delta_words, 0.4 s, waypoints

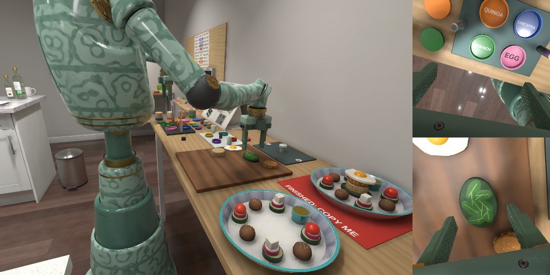R 191 285 760, -1 100 0, 95 1 32, 67. L -230 166 1242, 0 100 0, 44 0 -90, 110. Base. Camera 357, 1 32 95, 100 -2 0

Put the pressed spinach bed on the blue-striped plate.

R left 4 down 42 away 4 cw 2 L right 0 B500500500
